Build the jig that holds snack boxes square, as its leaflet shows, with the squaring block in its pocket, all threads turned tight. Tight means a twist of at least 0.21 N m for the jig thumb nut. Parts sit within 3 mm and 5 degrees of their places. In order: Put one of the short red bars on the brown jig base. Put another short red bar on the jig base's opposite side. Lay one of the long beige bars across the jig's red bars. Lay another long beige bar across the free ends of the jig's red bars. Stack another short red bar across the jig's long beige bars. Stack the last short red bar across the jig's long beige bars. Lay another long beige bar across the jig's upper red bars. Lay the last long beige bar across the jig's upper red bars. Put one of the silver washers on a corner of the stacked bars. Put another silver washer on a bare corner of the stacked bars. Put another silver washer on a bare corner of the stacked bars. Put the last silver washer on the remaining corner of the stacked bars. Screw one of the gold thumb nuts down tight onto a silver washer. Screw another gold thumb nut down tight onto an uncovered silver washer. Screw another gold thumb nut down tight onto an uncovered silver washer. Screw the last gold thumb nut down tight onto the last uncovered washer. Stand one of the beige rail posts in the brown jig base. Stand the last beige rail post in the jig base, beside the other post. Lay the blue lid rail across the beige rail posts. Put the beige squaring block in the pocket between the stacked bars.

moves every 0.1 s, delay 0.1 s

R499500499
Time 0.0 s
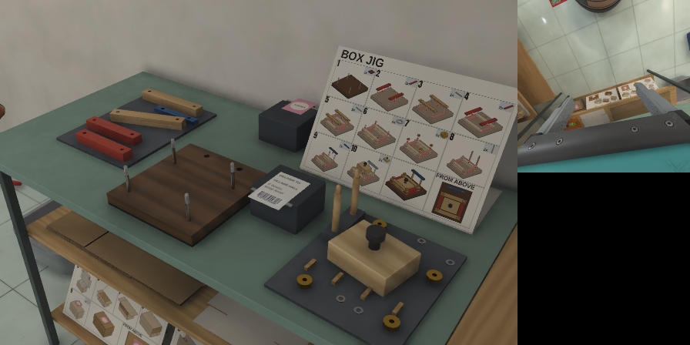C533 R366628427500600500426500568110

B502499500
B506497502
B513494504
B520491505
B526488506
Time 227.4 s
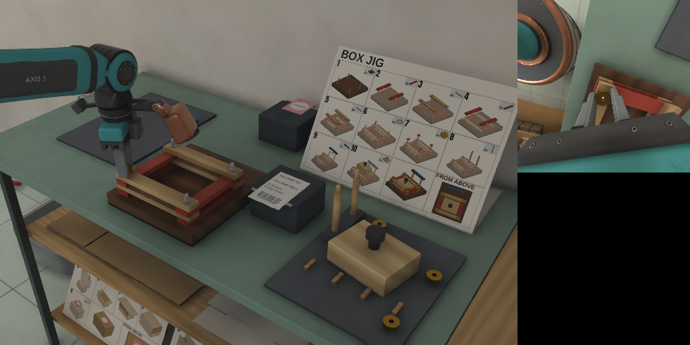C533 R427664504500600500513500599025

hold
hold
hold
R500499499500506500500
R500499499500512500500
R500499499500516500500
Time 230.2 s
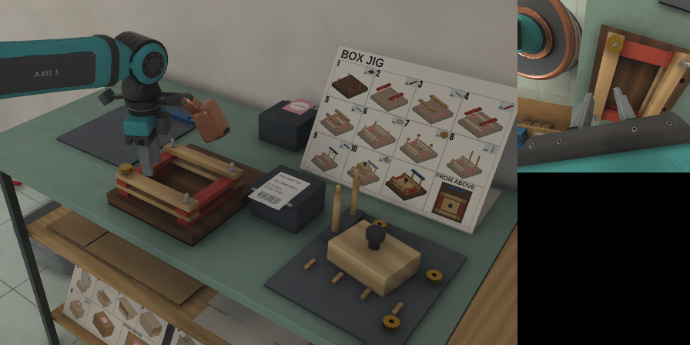C533 R449654488499600501512499599036

R554502459499483499500
R554502459500483499500
R553502459500483499500
R553503459499483499500
R553503458499483499500
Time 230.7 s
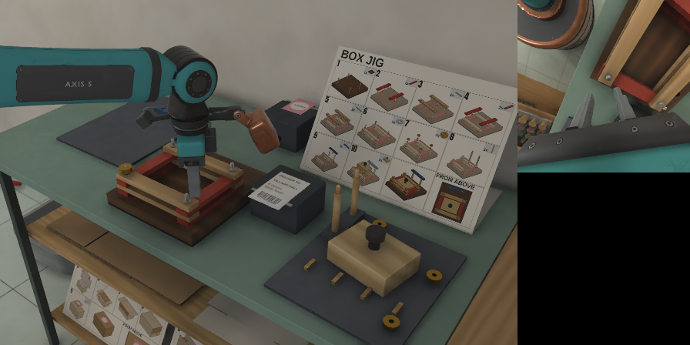C533 R472655471499600501486499599036

R554504459499483499503
R554503459500483499500
R553504459500483499500
R553504459500483499500
R553505459499482499500
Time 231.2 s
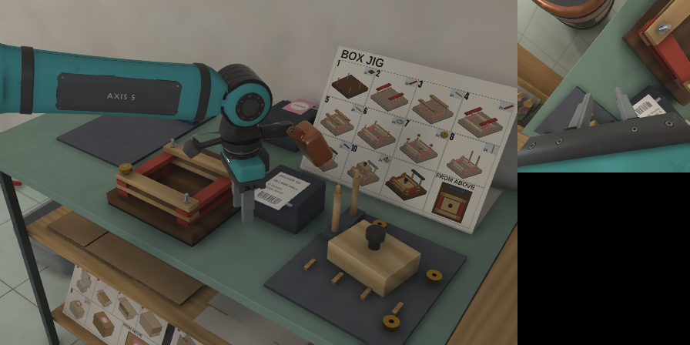C533 R495657454499600501461499592039

R553505459499482499500
R553505459499483499500
R553506460499483499500
R553507460499483499500
R552509460500483500500
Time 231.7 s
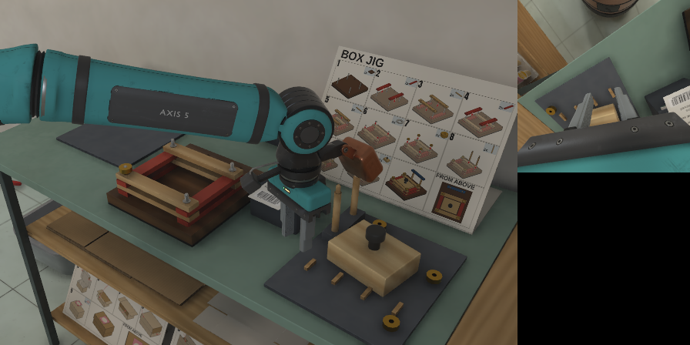C533 R519660437500600500438500579039

R552510460500483500500
R552511460500483500500
R551513461499484499500
R547516463499485499500
R542519467499486499500
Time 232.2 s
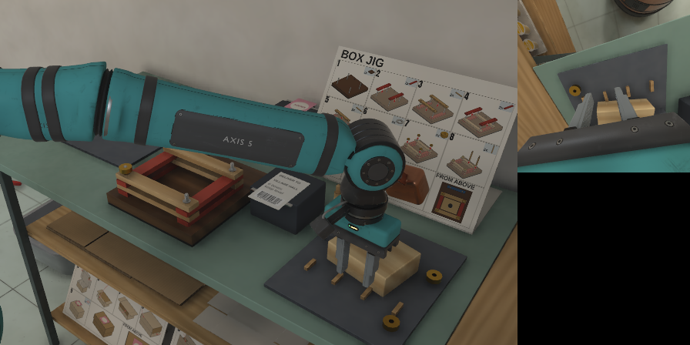C533 R542666420500600500421500561039

R533521474500489499500
R524521481500492499500
R513517489
R506513494500498500500
R502506497500499500500
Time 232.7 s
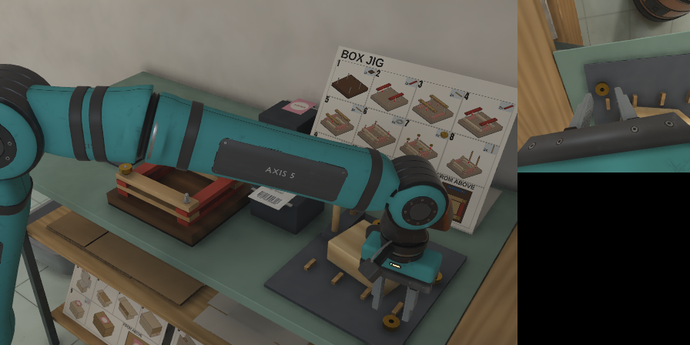C533 R552674412500600500414500552039

R500502499
hold
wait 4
R498498500
hold
hold
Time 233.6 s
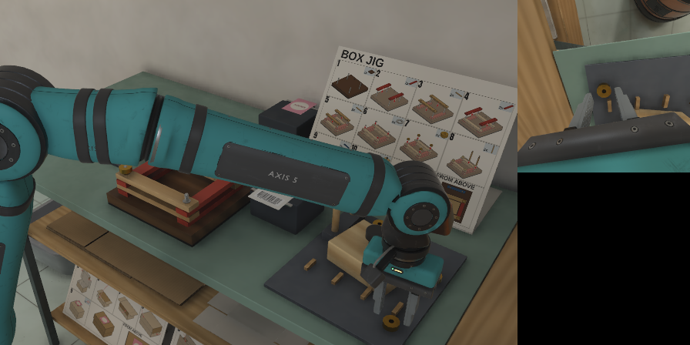C533 R552675412500600500414500551039

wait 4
R499500500
R499502499
R498504499
R498504499
R498505500
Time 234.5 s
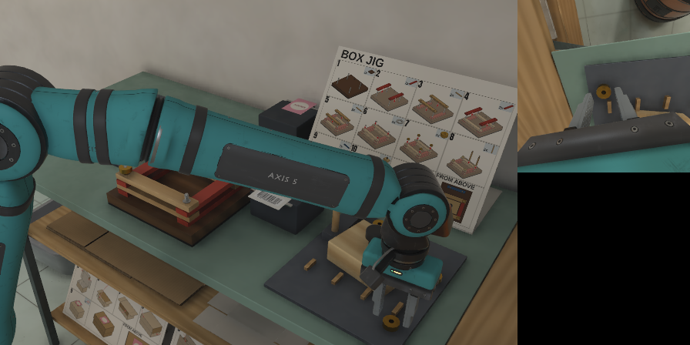C533 R552677412500600500414500551039

R499505500
R499505500
R499505499
R499505499
R499505499
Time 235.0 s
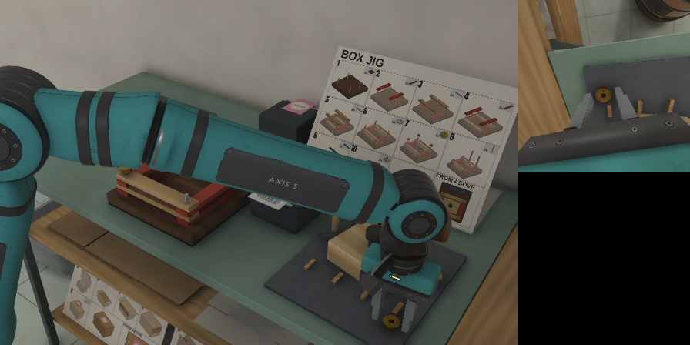C533 R552679412500600500414500551039

R499504500
R499503500
hold
hold
R499499500500500500461
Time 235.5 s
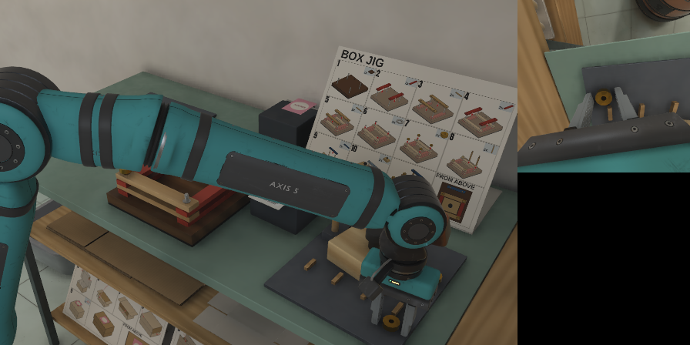C533 R552681412500600500414500551039

hold
hold
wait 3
R498493500
R497486501500499499500
R489475506500493499500
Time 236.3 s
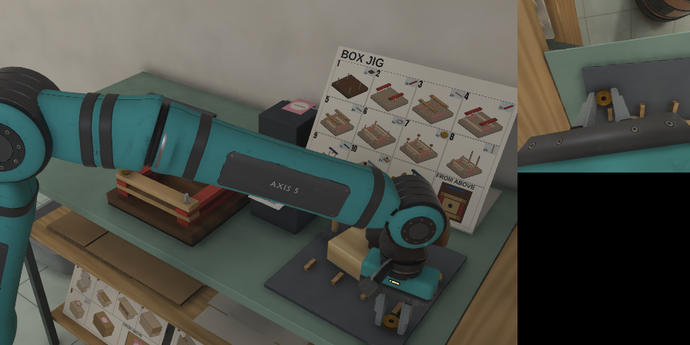C533 R552681412500600500414500551027

R480468513500486500500
R469467521500478500500
R461469528500472500500
R456474532500468500500
R454478533500466500500
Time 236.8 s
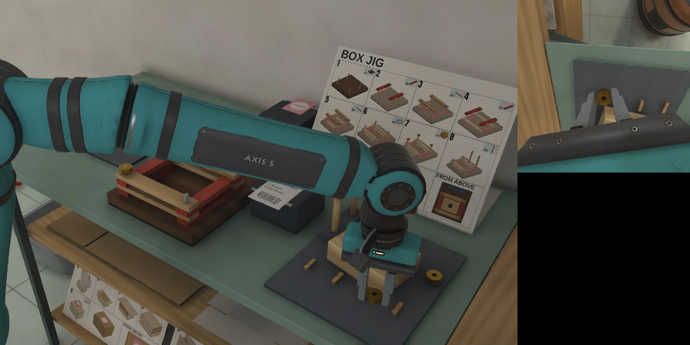C533 R543669418501600500405501530027

R453481534500465501500
R452483534500465501500
R452485534500465501500
R452486534501466501500
R452487534501466501500
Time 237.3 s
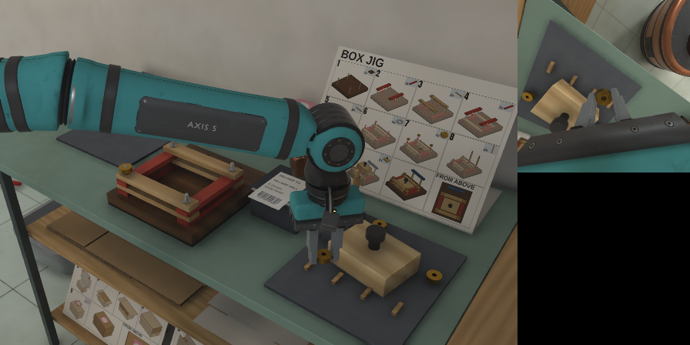C533 R521661435501600499404500473027

R452487534500465501500
R452488534500465500500
R452489534500465501500
R452489534501465501500
R452489535500465501500
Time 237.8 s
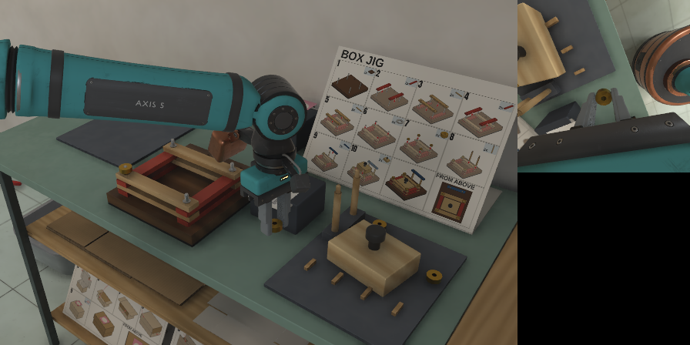C533 R501656449501600499431500428027

R452489535500465500500
R452490535500465500500
R452489534501465501500
R452490534501465501500
R454491533500466501500
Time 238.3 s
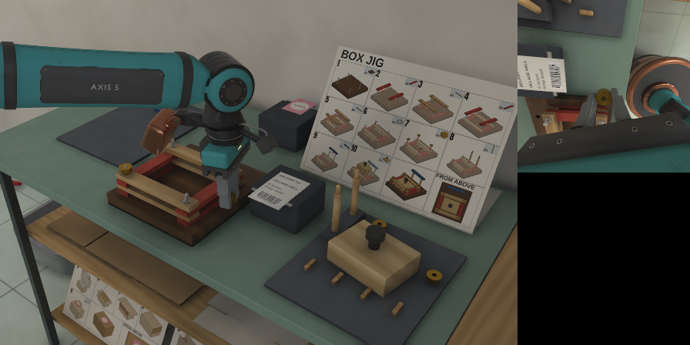C533 R480652464501600500477500403027

R458492530500469501500
R464495526500474501500
R471497520501479501500
R479499514501485500500
R486500509500490500500
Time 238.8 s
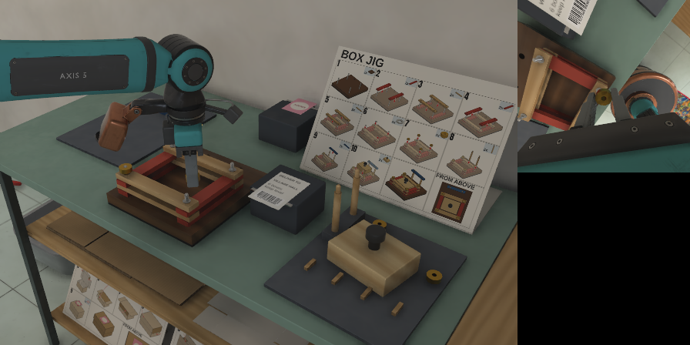C533 R464650476500600500518500402027

R493500505500495500500
hold
hold
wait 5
R499501499
R499503499
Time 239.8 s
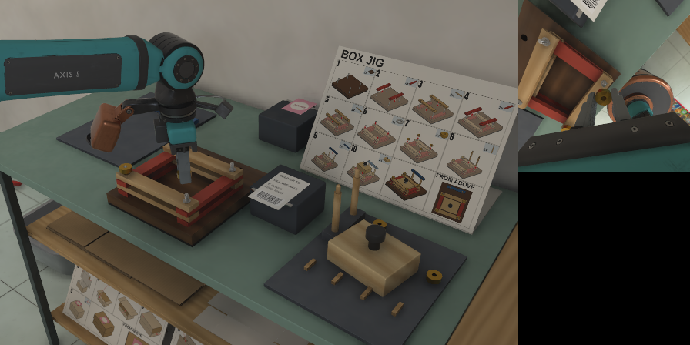C533 R462650478500600500524500403027

R499508500
R499511500
R499514500
R499515499
R499514499
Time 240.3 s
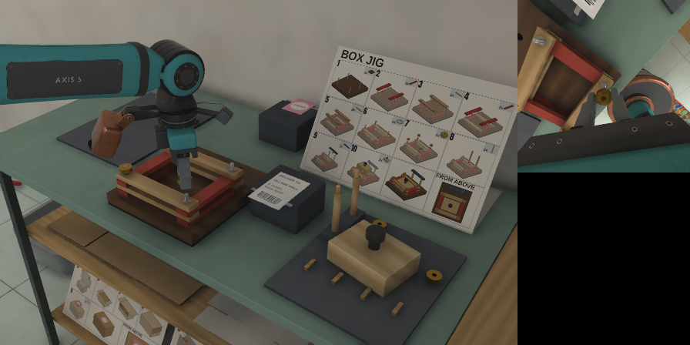C533 R462655478500600500524500403027

R499513499
R499511499
R499510499
R499507500
R499506500
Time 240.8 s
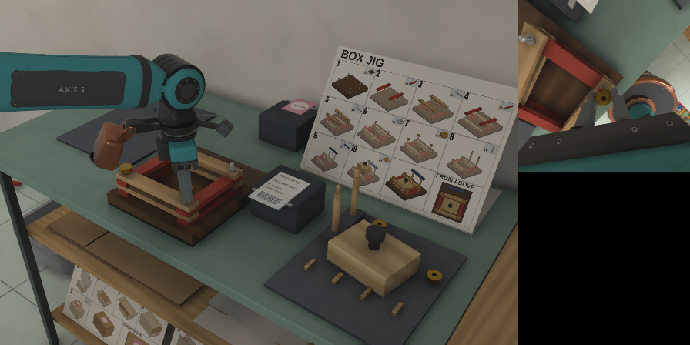C533 R462661478500600500524500403027

R499504500
hold
hold
hold
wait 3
R499500500500514500500
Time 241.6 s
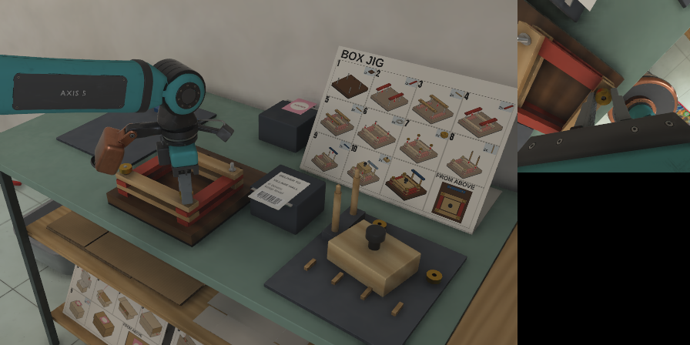C533 R462662478500600500524500403027

R499500500500529500500
R499500500500545500500
R499500500501556500500
R499500499501563500500
R499500499501565500500
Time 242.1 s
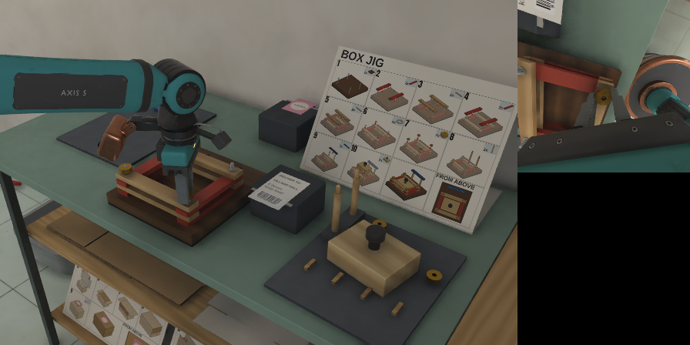C533 R462662478500600500469500405027

R499500499501565500500
R499500499501566500500
R499500499500566500500
R499500499500566499500
R499500499500566499500
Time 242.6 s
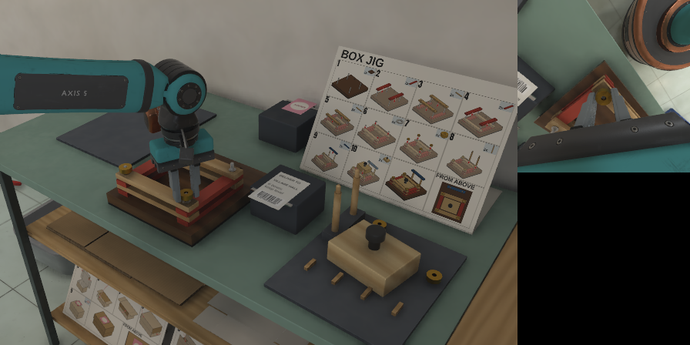C533 R462662478499600500404499473027

R499500499500566499500
R499500499500566500500
R498500499500566500500
R498500499500566500500
R498500499500566499500
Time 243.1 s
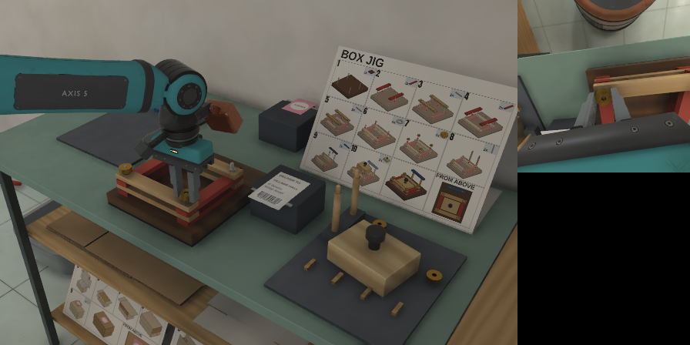C533 R462662478500600500425500567027

R498500499500566500500
R498500499500566500500
R498500499500566500500
R498500499499566500500
R498500499500565501500
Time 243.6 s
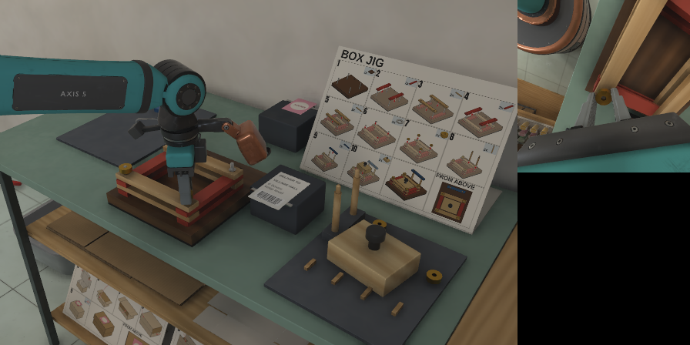C533 R462662478501600501515499599027

R498500500500565501500
R498500500500566501500
R498500500500566501500
R498500500500566501500
R498500500500566501500
